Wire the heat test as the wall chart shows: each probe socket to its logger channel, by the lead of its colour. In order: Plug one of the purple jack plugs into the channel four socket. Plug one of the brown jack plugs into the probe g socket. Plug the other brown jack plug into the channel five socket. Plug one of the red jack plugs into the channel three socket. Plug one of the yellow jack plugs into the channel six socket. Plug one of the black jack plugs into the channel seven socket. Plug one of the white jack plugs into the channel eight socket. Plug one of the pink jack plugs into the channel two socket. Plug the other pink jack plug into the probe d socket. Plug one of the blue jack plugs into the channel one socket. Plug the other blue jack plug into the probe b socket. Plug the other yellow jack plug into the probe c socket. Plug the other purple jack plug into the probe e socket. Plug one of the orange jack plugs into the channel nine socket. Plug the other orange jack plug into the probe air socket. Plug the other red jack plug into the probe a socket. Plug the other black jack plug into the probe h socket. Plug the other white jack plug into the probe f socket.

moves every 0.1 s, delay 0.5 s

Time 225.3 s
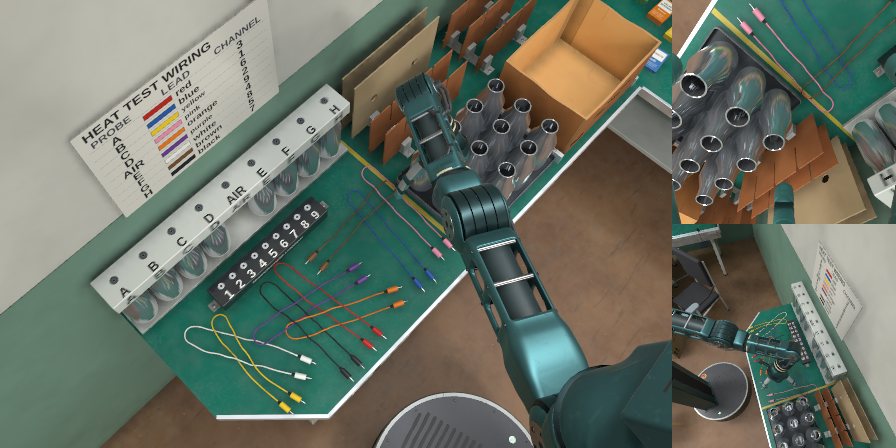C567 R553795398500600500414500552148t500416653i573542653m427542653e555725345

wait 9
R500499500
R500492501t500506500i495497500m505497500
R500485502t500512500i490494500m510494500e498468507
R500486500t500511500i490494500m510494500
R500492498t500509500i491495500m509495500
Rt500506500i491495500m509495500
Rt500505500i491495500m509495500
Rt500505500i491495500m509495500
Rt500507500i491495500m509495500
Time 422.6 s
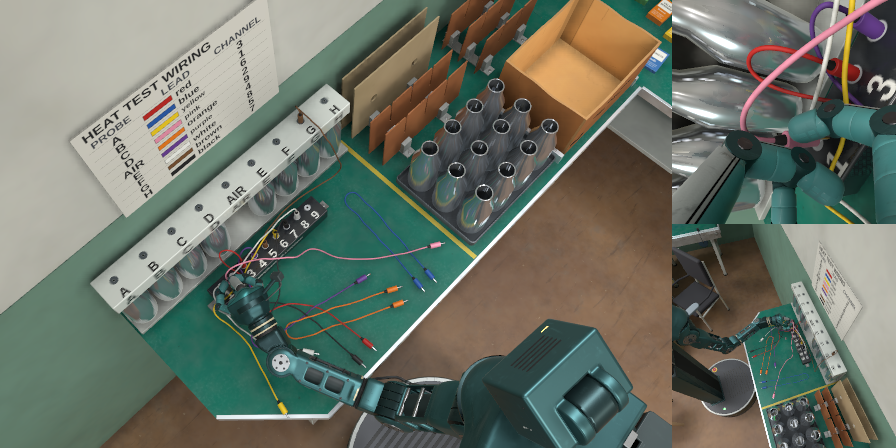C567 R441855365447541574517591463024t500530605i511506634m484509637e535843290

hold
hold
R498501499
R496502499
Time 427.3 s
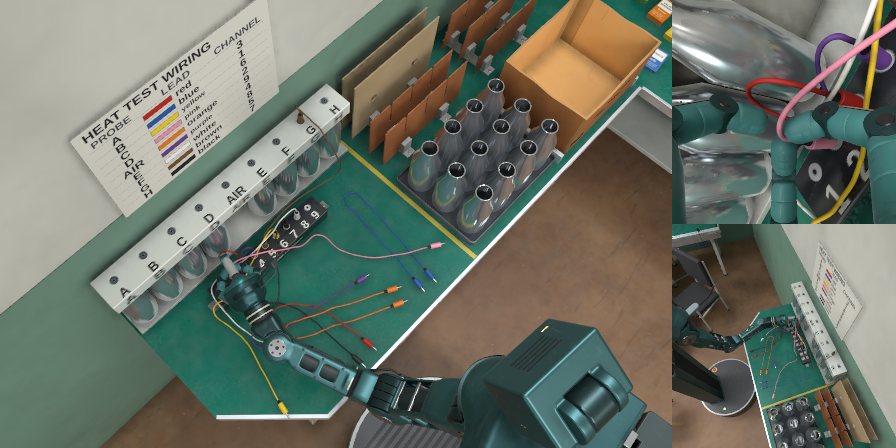C567 R440856370451546574525589462011t500479637i508505635m492505635e532842292

R499519501
R500516501i498499499m503498499
R501515499
R501511499m502499500
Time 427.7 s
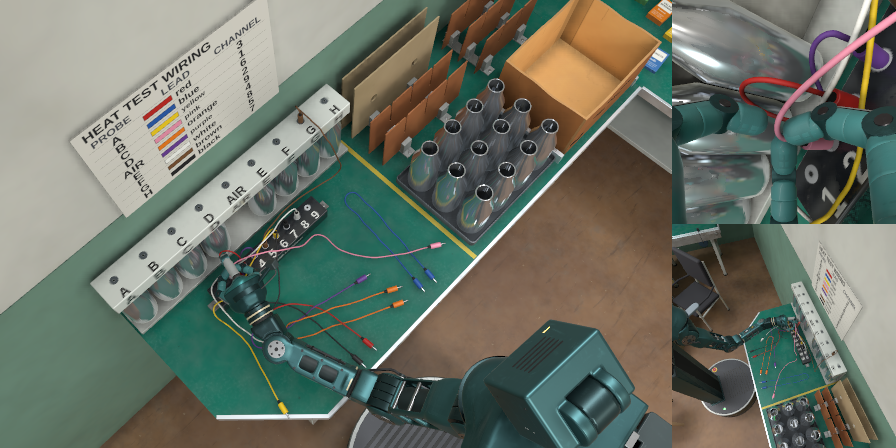C567 R440858371451544575524590463009t500479637i507504634m493504633e531841293

R501505499
R501503499
R501504499
hold
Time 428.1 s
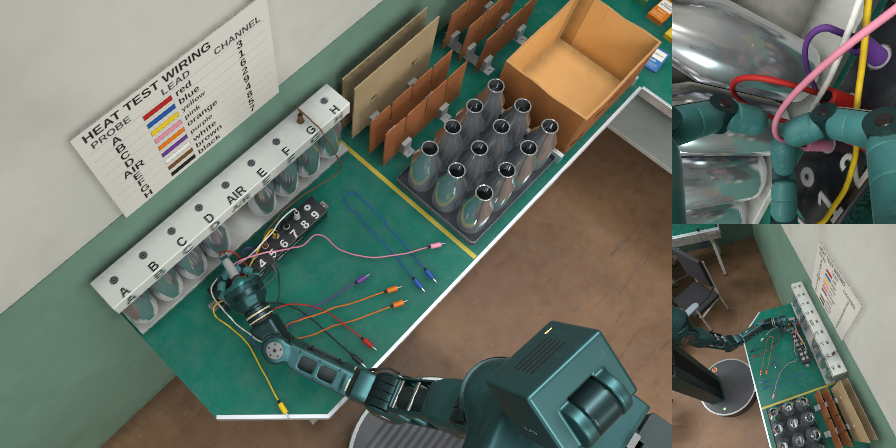C567 R440859371450544575524590463009t500479637i507504633m493504633e531841293

hold
R501503499t500505500i503502502m496502502
R503502498t500500499i513507503m486508504
R509499491500499499500t500499500i515509503m484509504
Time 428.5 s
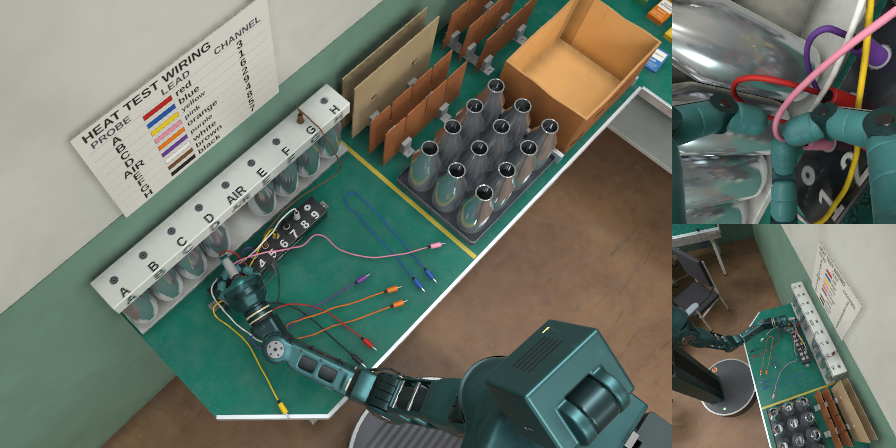C567 R440859371451545574525589462009t500479637i508504634m493504633e531841293

R517495486501498499500i511507502m487507502
R528494493502494498500i503502500m497502500
R537496504502489497500i498499499m502499499
R539499512502488495500
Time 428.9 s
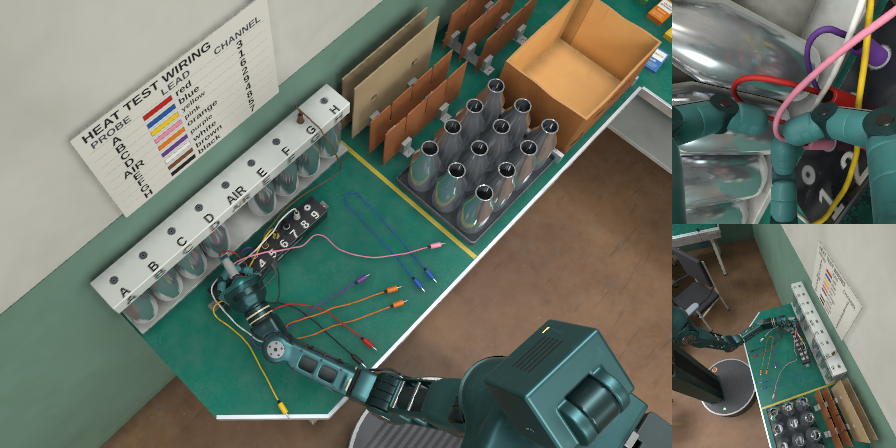C567 R440858371451545574525589462010t500481637i509505635m492505634e532842293

R537501516501488494500i498499500
R531502515500490494500
R526503513500492494500m501499500
R524504513500493494500
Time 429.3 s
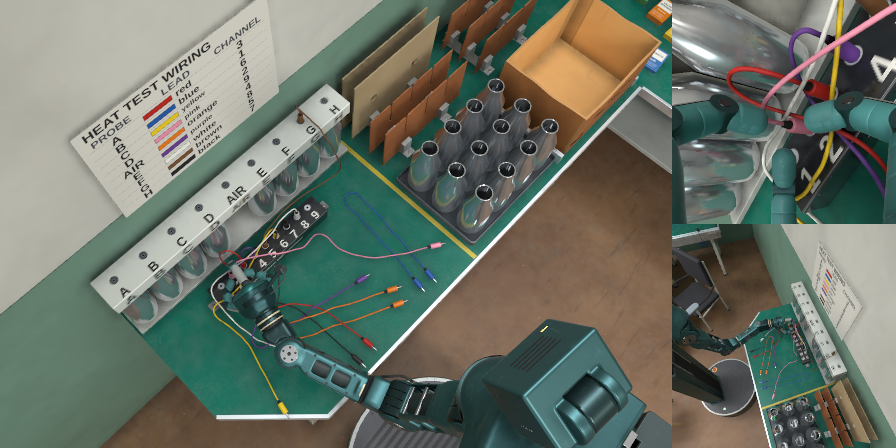C567 R449857367447546572530589466031t500478637i521512637m478512637e545846288

R529505515499493493500
R535505518498492491500
R539507520498491488500
R541507521498491486500
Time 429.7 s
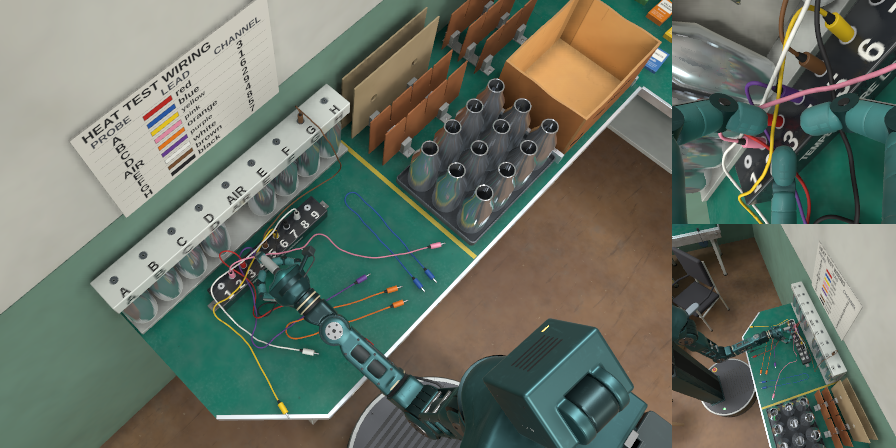C567 R464858373440550563543586473027t500478637i519511637m481511637e554848287

R541508520496492484500
R541508519495493483500
R540507517495493483500
R538506516495494483500
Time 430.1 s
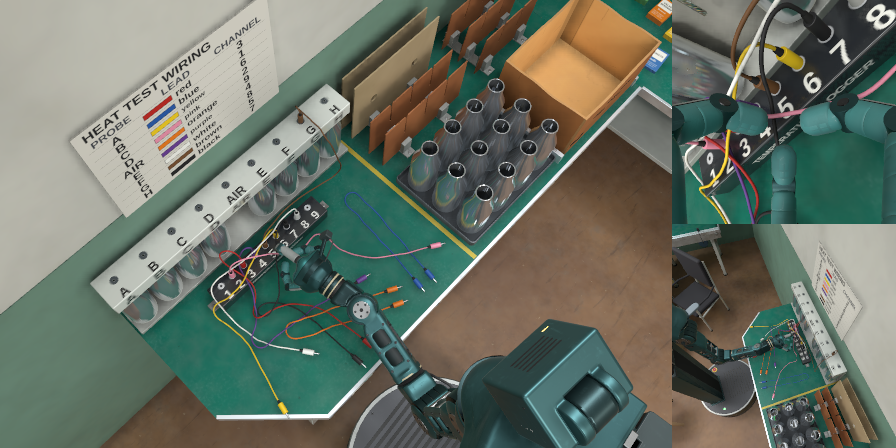C567 R478860380440558555556580477026t500478637i519511637m482511637e557847289

R536504514495495482500
R536503512495496482500
R536502511494497482500
R534501510494497482500
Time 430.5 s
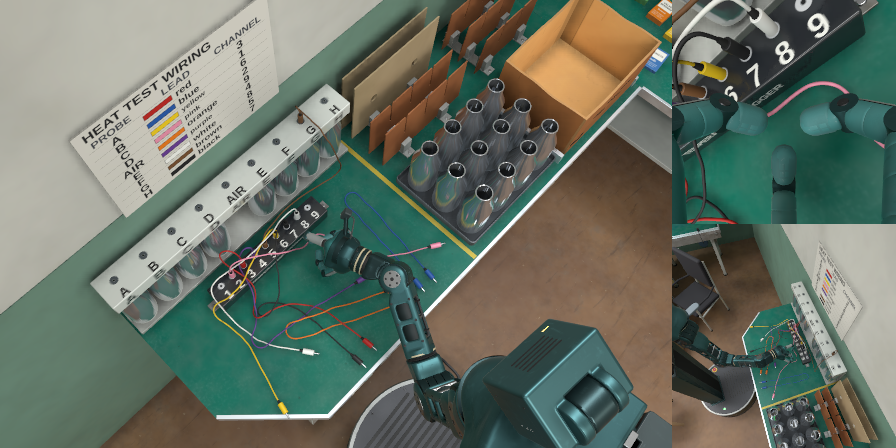C567 R497864388449574544575563481026t500478637i519511637m482511637e557846299

R533499510495497482500
R533498509494497483500
R532498508494497483500
R532498507494497482500
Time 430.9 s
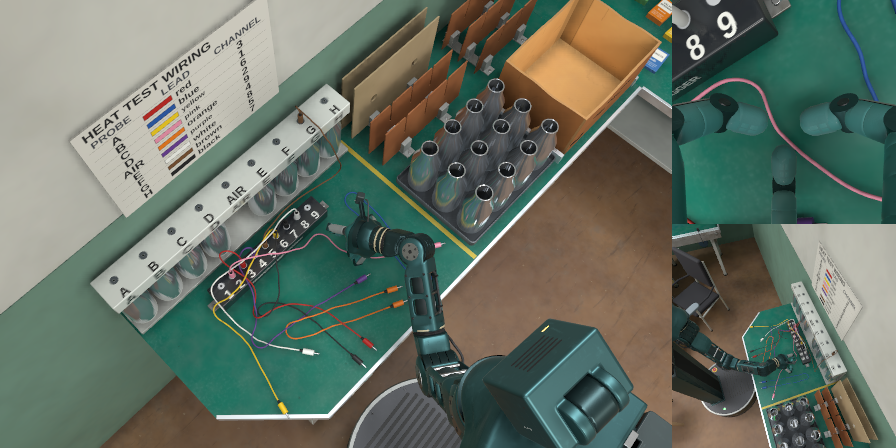C567 R514866394468588535590540484026t500478637i519511637m482511637e558842310

R532499506494497482500
R532499506494497483500
R532499505493497483500
R532500504493497483500
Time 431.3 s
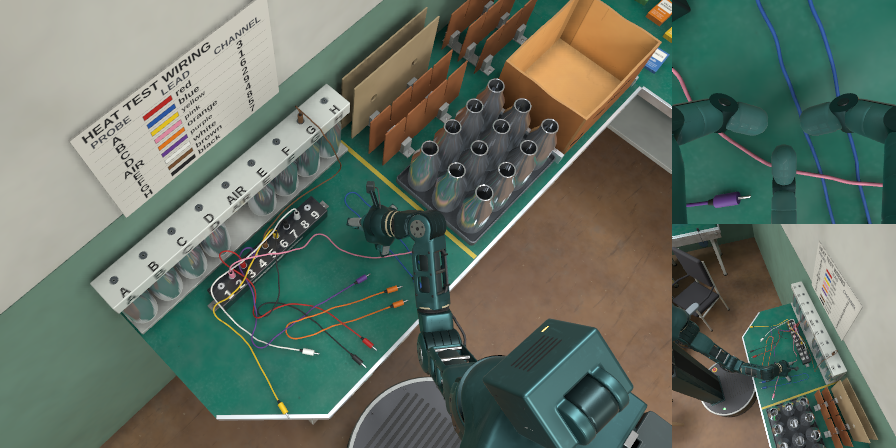C567 R529866398491596526598513486026t500478637i519511637m482511637e558837321

R532502503493497483500
R532503503493497483500
R531504502493497483500
R529505501494497484500
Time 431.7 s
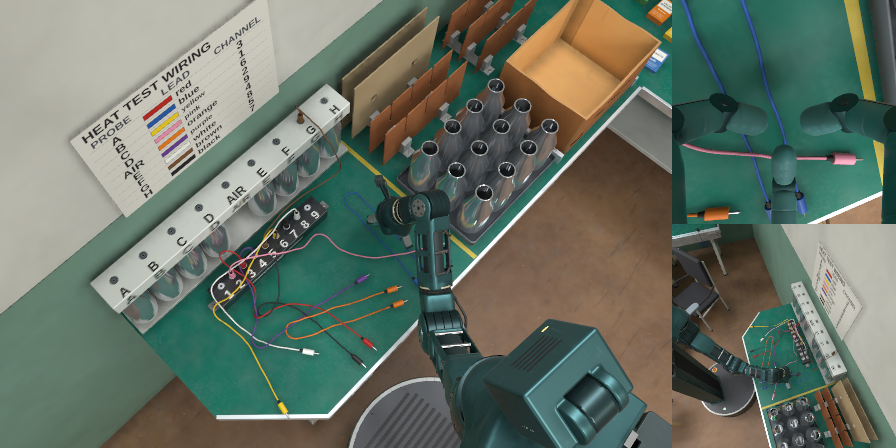C567 R545866400516597517599486491026t500478637i519511637m482511637e558831329

R523505500495497488500
R516504499496498492500
R508502499498499495500
hold
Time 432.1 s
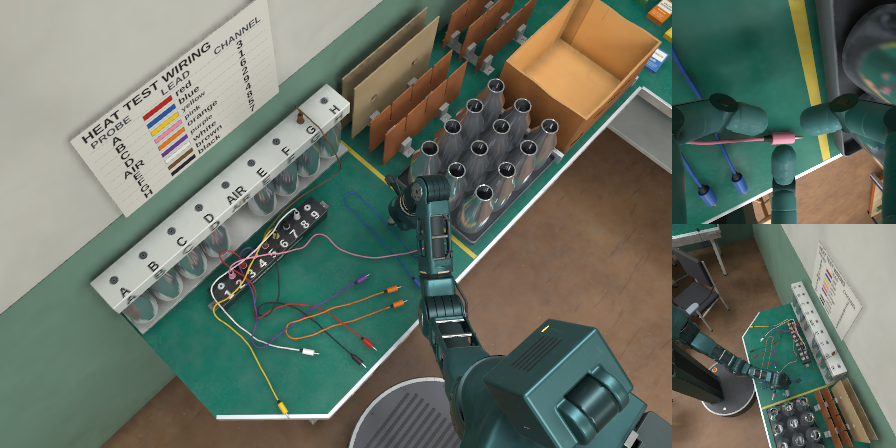C567 R560866402540592508592460498026t500478637i519511637m482511637e558827335

hold
hold
hold
B497500504
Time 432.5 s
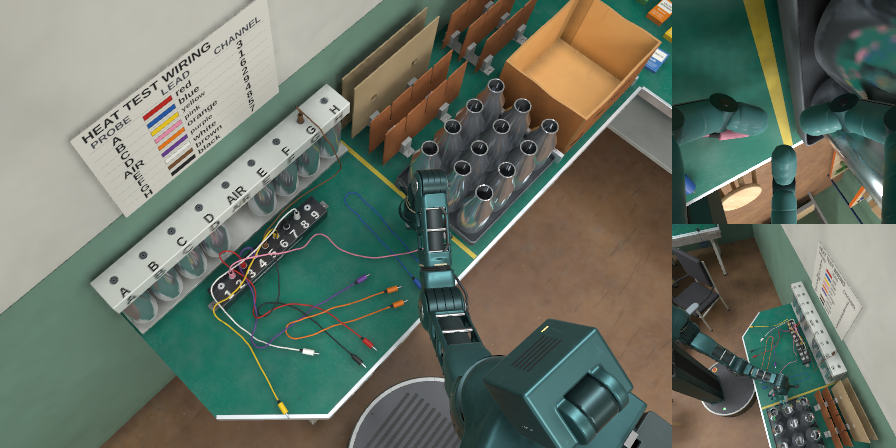C567 R569868401554584503584446505026t500478637i518511637m482511637e558826336

B487500518
B474499536
B466498549
R501498497 B468498547
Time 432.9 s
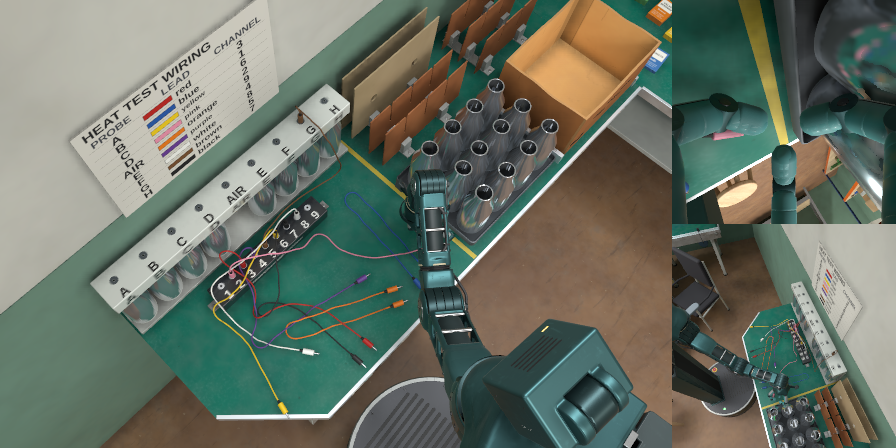C567 R569868401555584503584445505026t500478637i518511637m482511637e558826336

B479499532
R498502503
R498503504
hold
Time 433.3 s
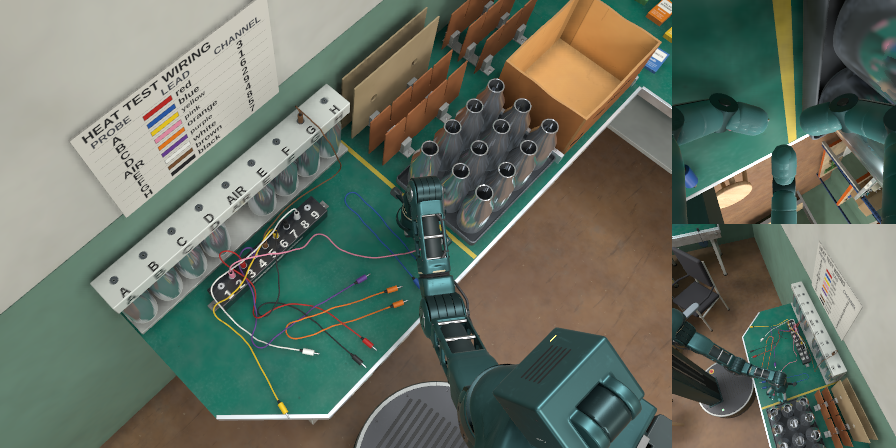C567 R566868394554584507583445512026t500478637i518511637m482511637e560826328

hold
hold
hold
hold
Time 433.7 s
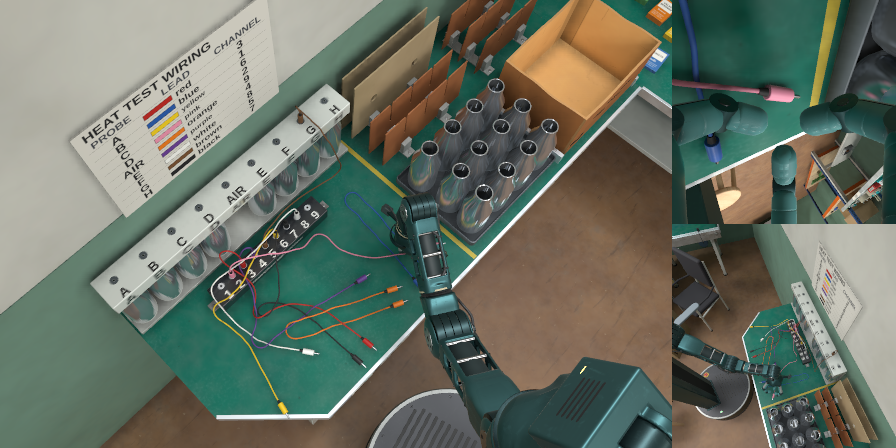C567 R562868390553584511582445517026t500478637i518511637m482511637e560826324

hold
hold
hold
Rt500510505
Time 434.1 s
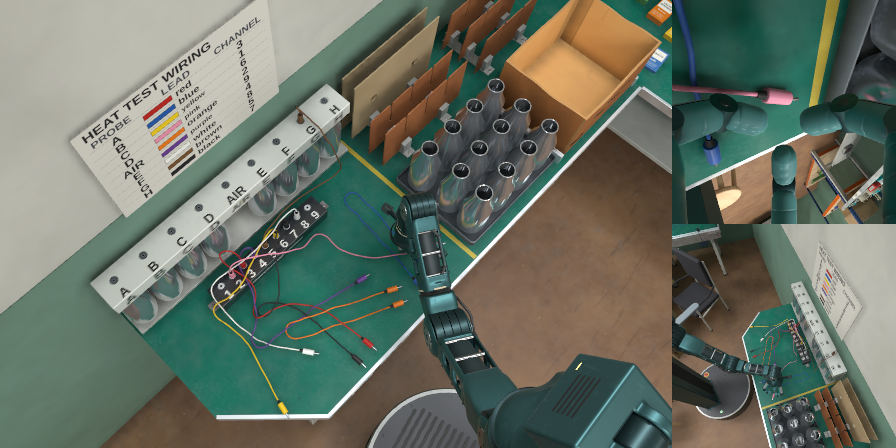C567 R563868390553584511582446516026t500478637i518511637m482511637e560826324

Rt500508508
Rt500515499
Rt500521488
Rt500521487
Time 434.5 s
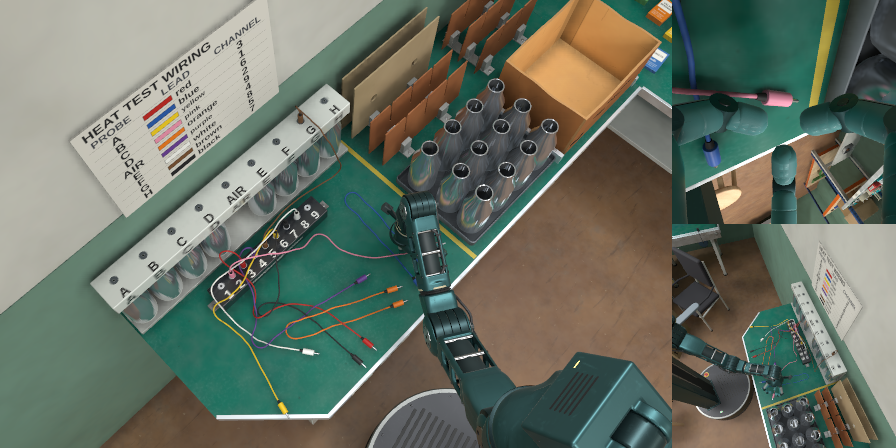C567 R563868390554584511582445516026t500478637i518511637m482511637e560826324

Rt500519486
Rt500517484
Rt500516483
Rt500514484
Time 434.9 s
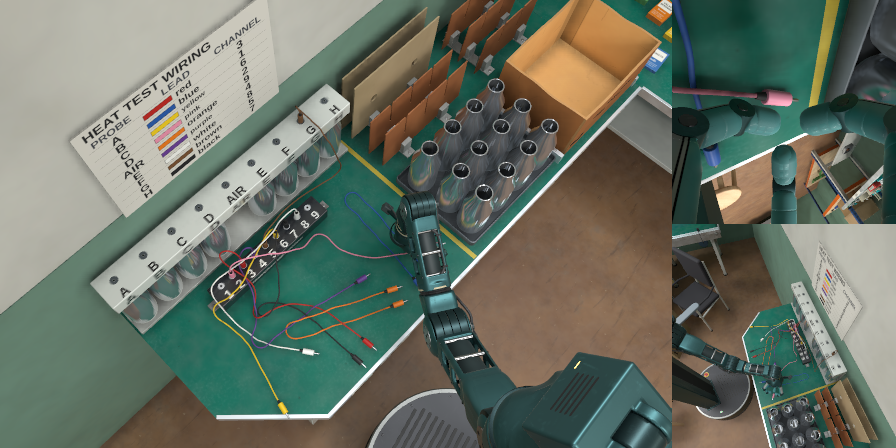C567 R563868390554584511582445516015t500495638i518511637m482511637e560826324

Rt500510488
Rt500506493
hold
R500501500
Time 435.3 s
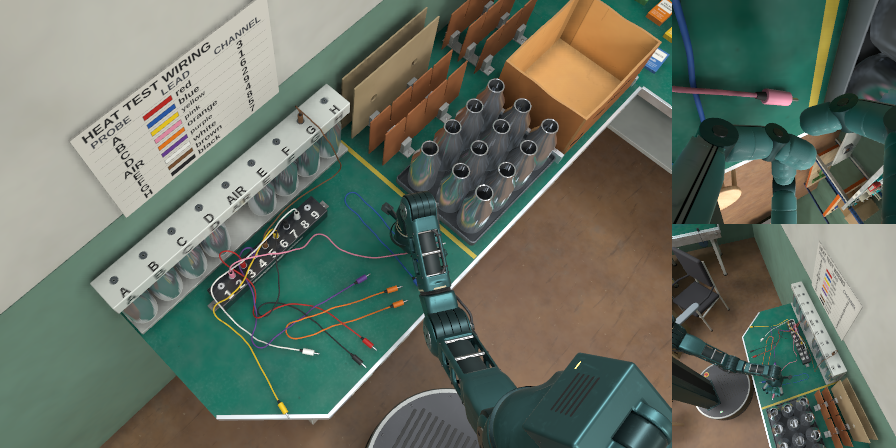C567 R563868390554584511582445516025t500519618i518511637m482511637e560826324

R500507500
R500514500500499500500
R500518500
R499519500500499500500t500499499
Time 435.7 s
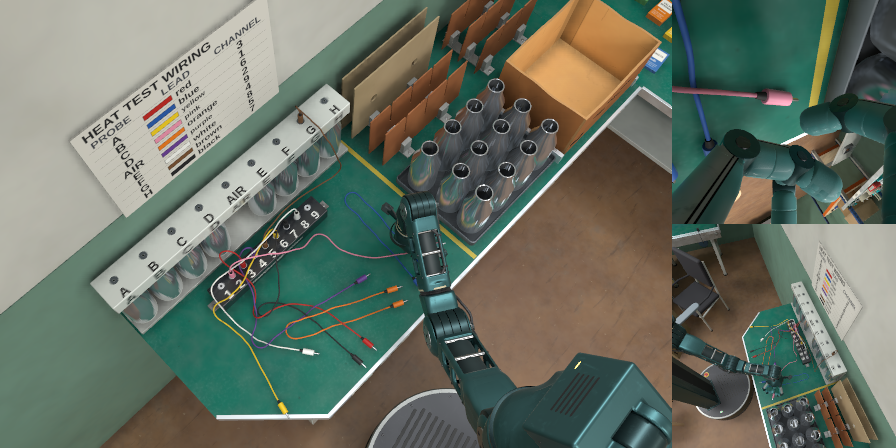C567 R563868390554584511582445516032t500529606i518511637m482511637e560826324

R499516500t500499498
R500513500
R500507500
hold
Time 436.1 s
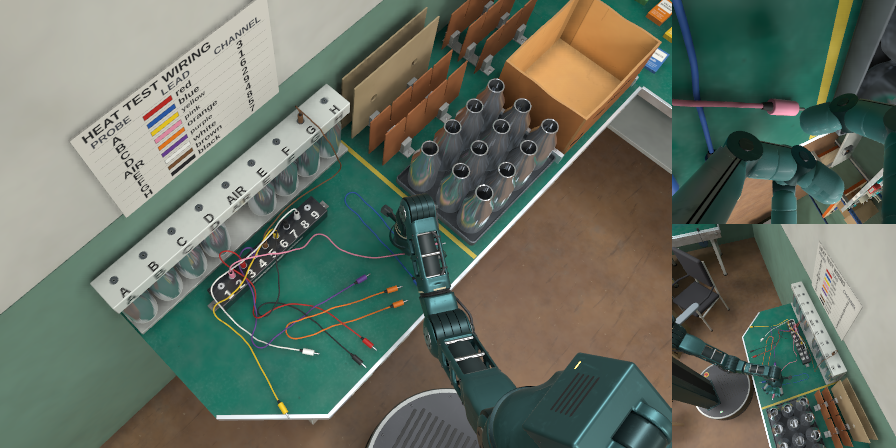C567 R563874390553584511582445517032t500530606i518511637m482511637e560826323

Rt500501501
Rt500501502
R500500500500499500500i493496502m507496502
hold
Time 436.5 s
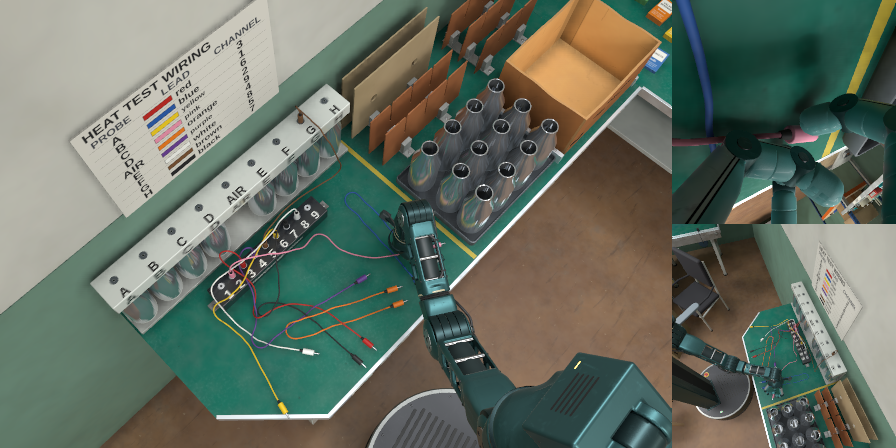C567 R563879390554584511582445518031t500529604i518511637m482511637e561827322

Ri488493492m512493492
Rt500499498i489493490m511493490
Ri491494491
Rm509495493
hold
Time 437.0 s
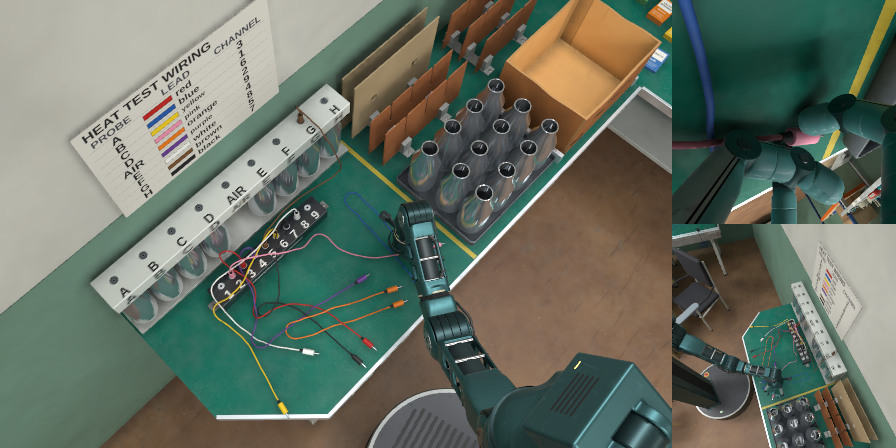C567 R563879390553584512582445518026t500530606i515509638m485509638e561827322

hold
Rt500500501
hold
hold
R500491500
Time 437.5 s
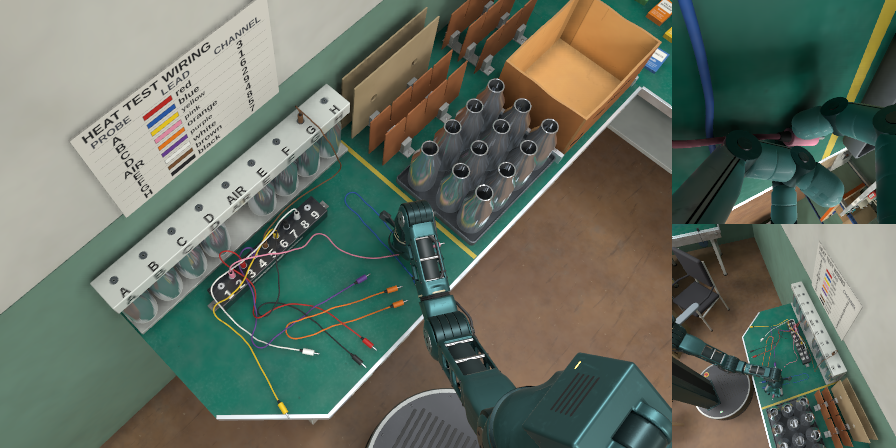C567 R563879390553584512582445518023t500529605i513508636m487508636e561827322

R500482500
R500479500
R500482500
R500490500
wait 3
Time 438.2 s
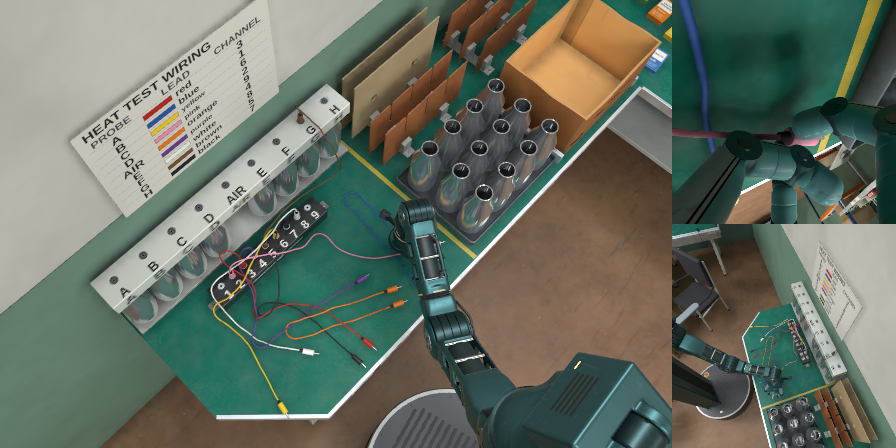C567 R563874390553584512582445518023t500529605i513508636m487508636e560827323

R495494501501501503500
R489488503502501507500
R483486506504501512500
R478488507505501515500
R477488507505501517500
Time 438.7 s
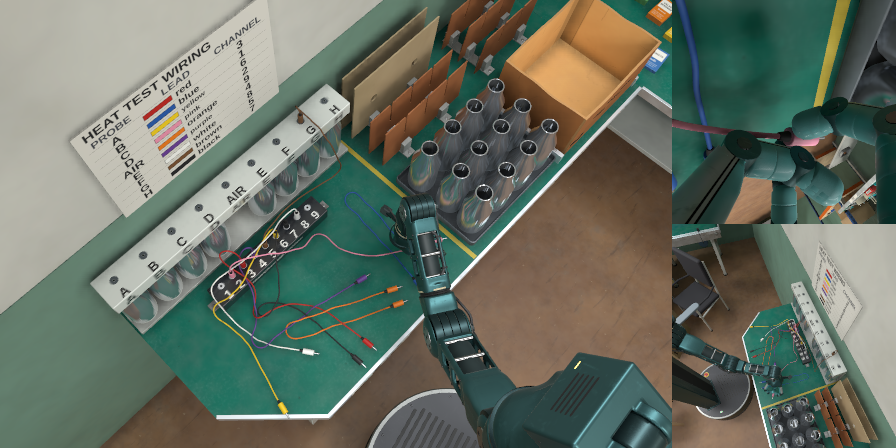C567 R563871390553584512582445518023t500529605i513508636m487508636e560826323

R477487506505501517500
R476487506505501517500
R475489505505500518500
R476489505505500518500
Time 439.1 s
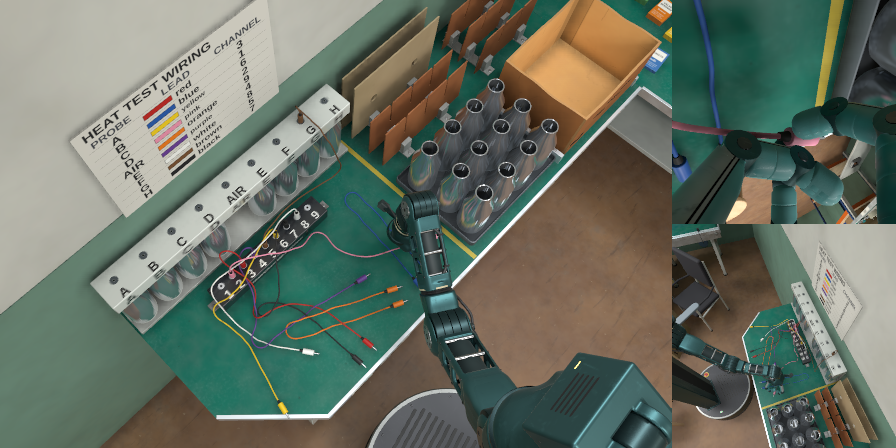C567 R556866392542590515589456515023t500529605i513508636m487508636e561826324

R476489504505501517500
R475490504505501517500
R475490504505501518500
R474489504505501518500
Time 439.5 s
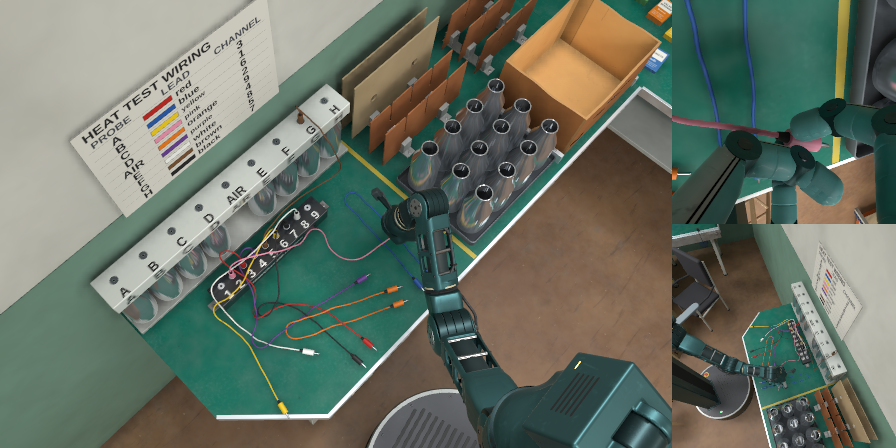C567 R545861395518596522597479511022t500529605i512507635m488507635e563826324

R474490503505501518500
R474490503504501518500
R474490502504502517500
R473490501504502517500
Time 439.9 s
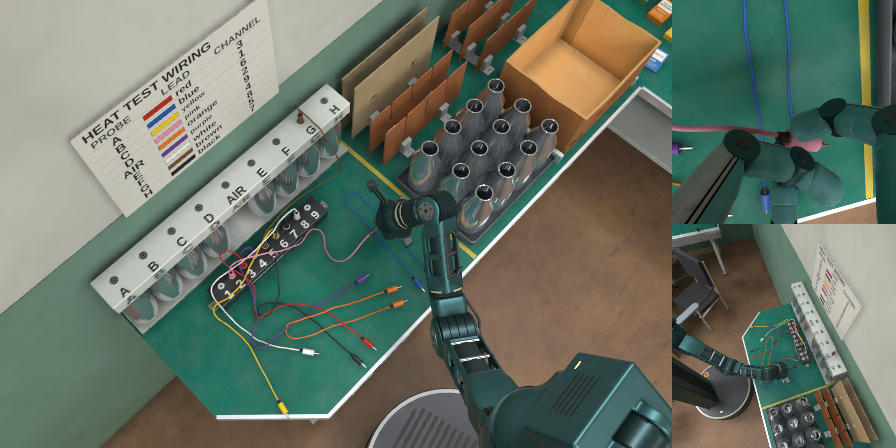C567 R533856397493595529599505510022t500529605i512507635m488507635e565828322

R473489501505501518500
R473488501505501518500
R473487500504502518500
R473486499504502518500
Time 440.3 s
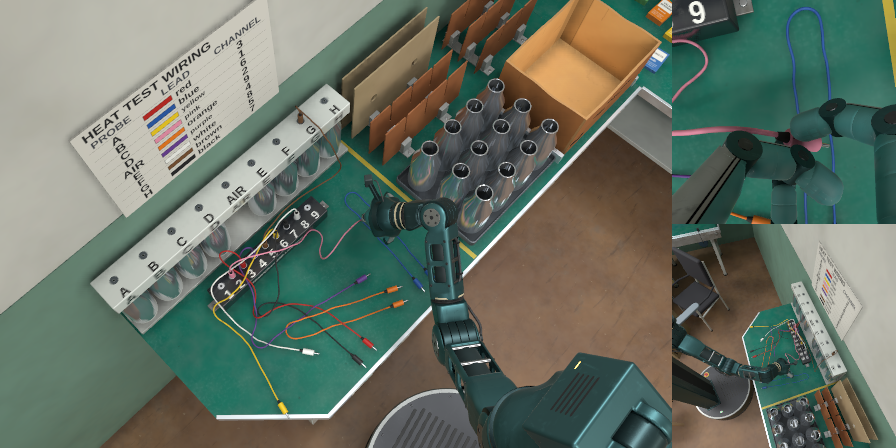C567 R521851399468588536595531509022t500529605i512507635m488507635e565831319

R473486498504502518500
R473484498504502518500
R473482497503502518500
R473480495503502518500
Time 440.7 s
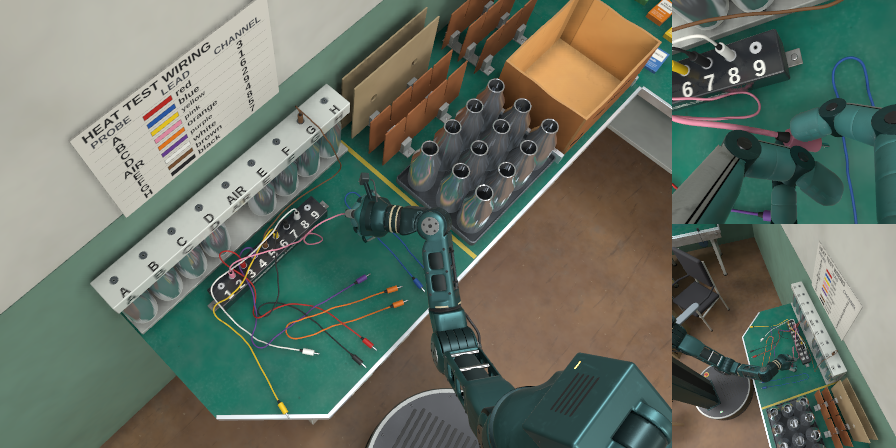C567 R508845399447574542584554509022t500529605i512507635m488507635e564833315

R473479495504503518500
R472477494503503518500
R471474493503504517500
R470471491502505517500
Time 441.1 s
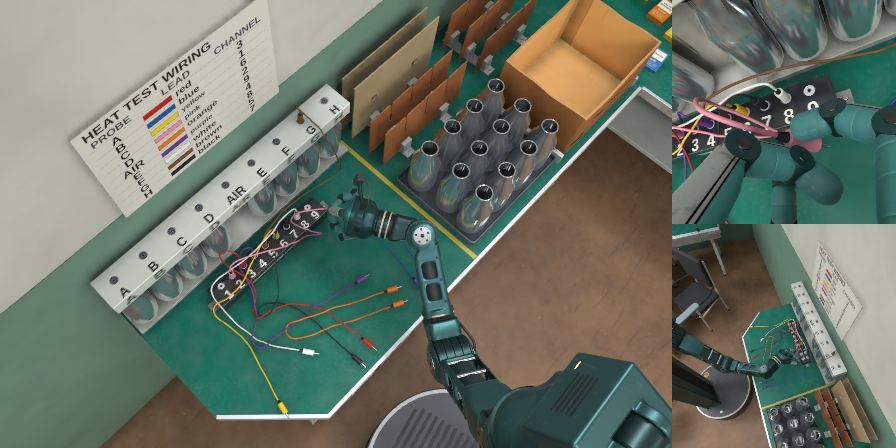C567 R496838399431555547566574510022t500529605i512507635m488507635e562836311

R467469490500505517500
R464469489499506516500
R461469488497507513500
R458471487495507509500
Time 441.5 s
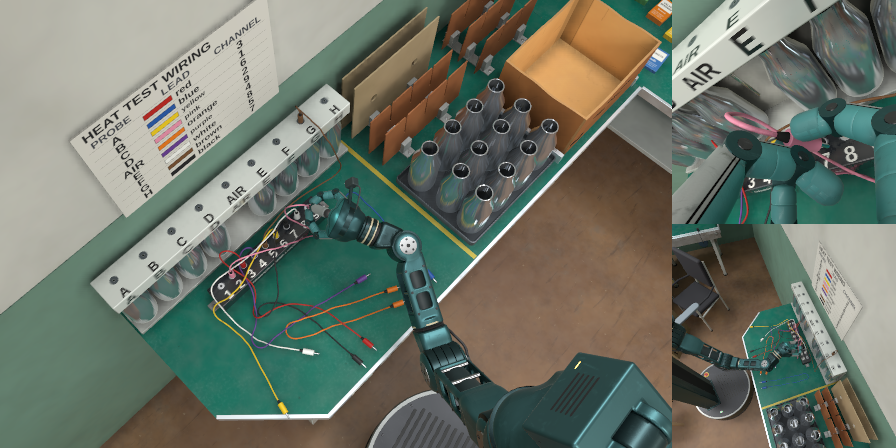C567 R483827397421533552545589511022t500529605i512507635m488507635e558837307

R456475486492508506500
R456482487489509501500
R458487490488510498500
R464493494488509496500
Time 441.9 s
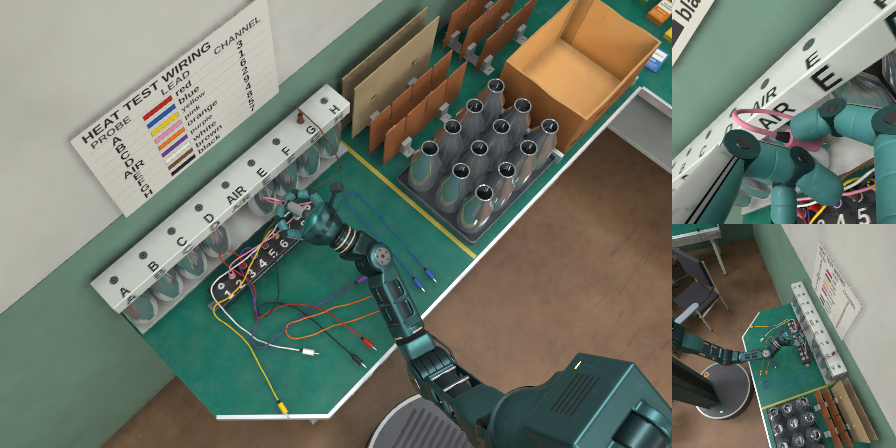C567 R466812392421513560521598506022t500529605i512507635m488507635e549836304

R470500496488508494500
R474504499487507492500
R474506502487506492500
R477507507490504494500
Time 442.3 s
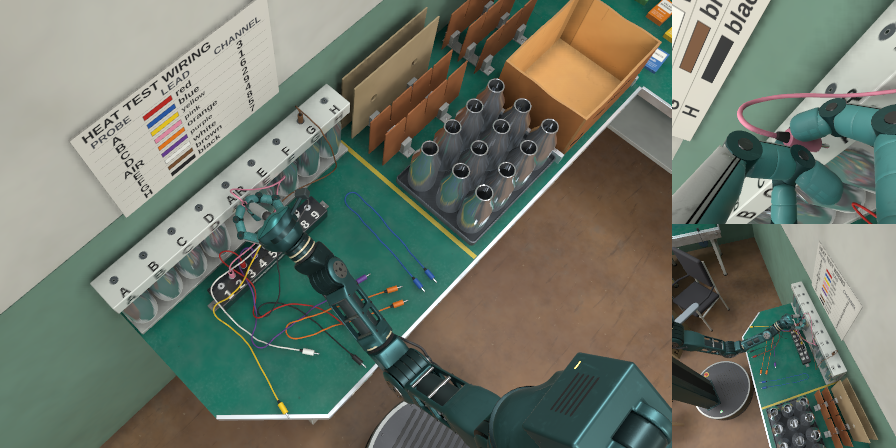C567 R449804387428519567518598491022t500529605i512507635m488507635e535831303

R482506512495502497500
R487505513
R491504511
R495504508
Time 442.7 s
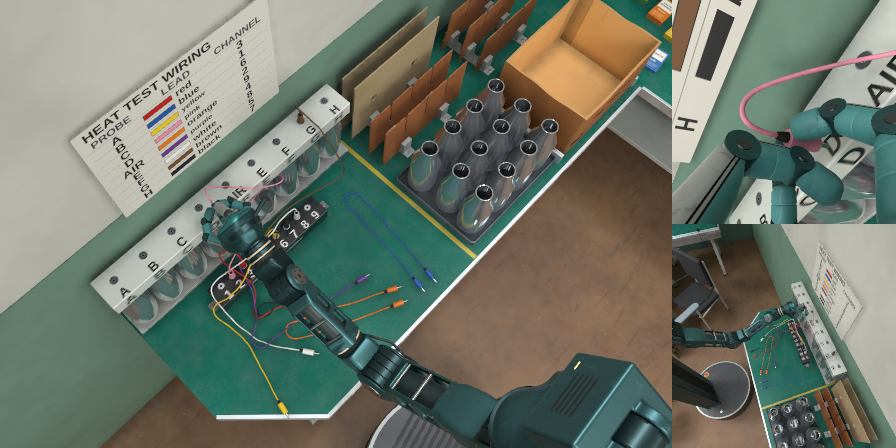C567 R436805386439538569524592471022t500529605i512507635m488507635e523821304

R497505504
R499506501
R499506500
R500504500
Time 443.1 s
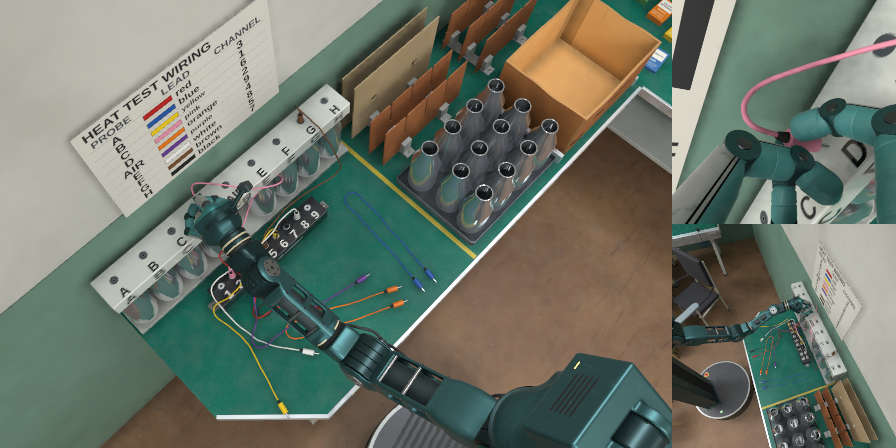C567 R428808391443545568527589464022t500529605i512507635m488507635e517814308

hold
hold
R500500500
hold
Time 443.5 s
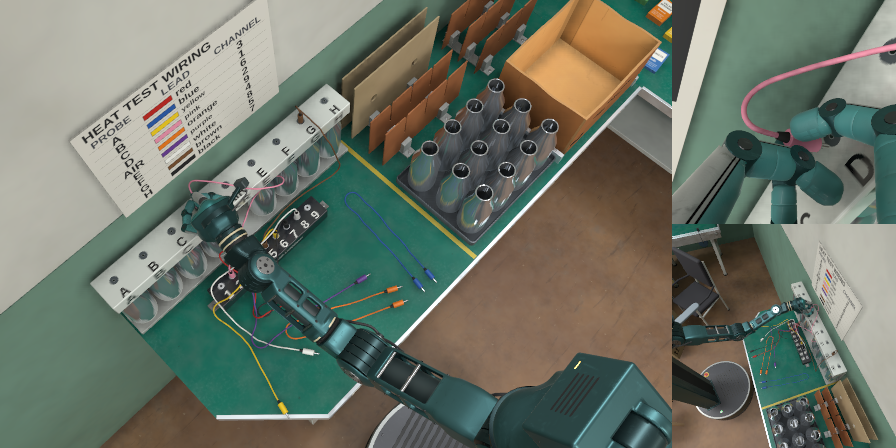C567 R427810393442545568527589464022t500529605i512507635m488507635e517813308

hold
hold
R500500501501500501500
R500499501502500502500
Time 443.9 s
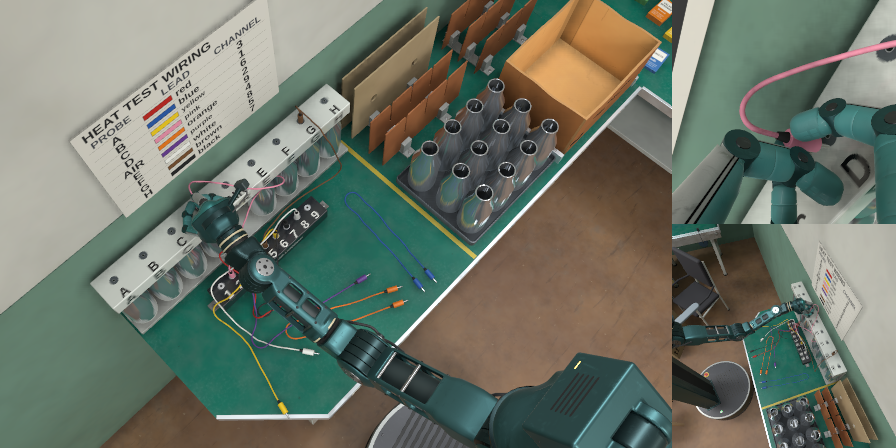C567 R427811393442545568527589464022t500529605i512507635m488507635e517813308

R500499501
R499499501502500501500
R499499501502500502500
R500500501502500502500
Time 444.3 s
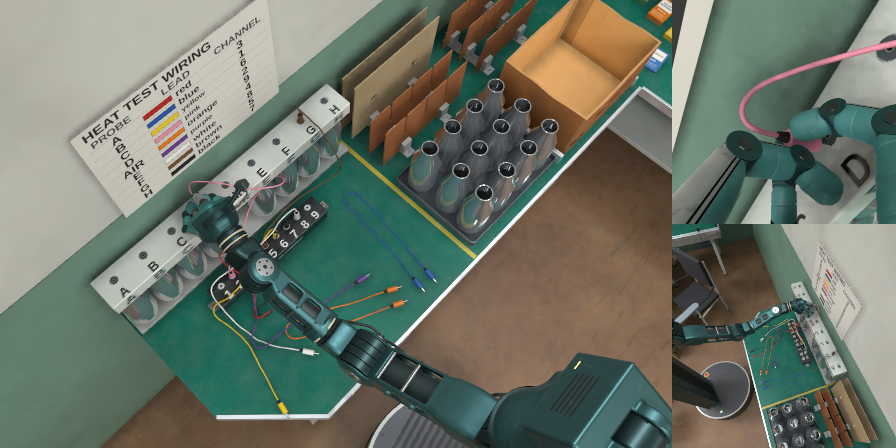C567 R427811393442545568527589464022t500529605i512507635m488507635e517813308

R500500501
R500499501501500501500
R500498501502500502500
R500500501502500502500
